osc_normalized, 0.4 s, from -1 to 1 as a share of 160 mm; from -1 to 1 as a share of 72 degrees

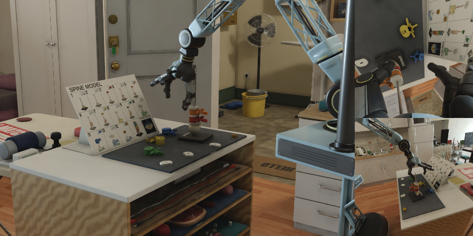R 803 135 196, 33 4 -94, 94 9 33, 82, tips 0 -59 176, 30 125 156, 0 46 178, -30 124 158. Base. Camera -864 1511 638, 75 -62 -24, -64 -77 0

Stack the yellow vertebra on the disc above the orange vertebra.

[0.020, 0.172, -0.105, -0.148, 0.027, 0.419, 0.15, 0.000, 0.059, 0.000, 0.000, 0.000, 0.000, 0.000, -0.001, 0.000, 0.000, 0.000, 0.000, 0.000, 0.000, 0.000]
